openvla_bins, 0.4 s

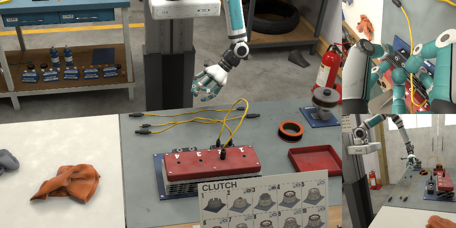R 120 -80 1668, -65 74 19, 72 67 -17, 35, tips 0 -31 147, 26 -8 108, 15 20 147, 12 -17 93, -23 -8 146. Base. Camera 1164, 0 -79 -61

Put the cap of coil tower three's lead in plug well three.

69 147 145 199 77 127 56 128 128 128 128 128 128 128 128 128 128 128 128 128 128 128 128 128 128
